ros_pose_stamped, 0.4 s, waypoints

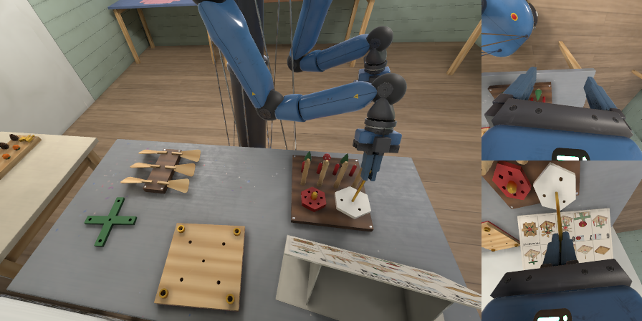R 557 -33 205, 39 -32 -86, 64 77 0, 7. L 310 287 173, 19 6 -98, 73 66 18, 94. Base. Camera 717 -487 721, -59 28 -76, 51 86 -8
right_pose: {position: {x: 0.5570, y: -0.0326, z: 0.2048}, orientation: {x: 0.330, y: 0.907, z: -0.090, w: 0.245}}
right_gripper: {position: 0.0075}
left_pose: {position: {x: 0.3100, y: 0.2872, z: 0.1730}, orientation: {x: 0.409, y: 0.907, z: 0.066, w: 0.073}}
left_gripper: {position: 0.0940}
base: {forward: 0.0000, left: 0.0000, turn_left: 0.000}

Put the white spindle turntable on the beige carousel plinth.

right_pose: {position: {x: 0.5203, y: -0.0887, z: 0.2364}, orientation: {x: 0.323, y: 0.910, z: -0.087, w: 0.245}}
right_gripper: {position: 0.0000}
left_pose: {position: {x: 0.3100, y: 0.2873, z: 0.1730}, orientation: {x: 0.409, y: 0.907, z: 0.065, w: 0.073}}
base: {forward: 0.0001, left: 0.0001, turn_left: 0.000}
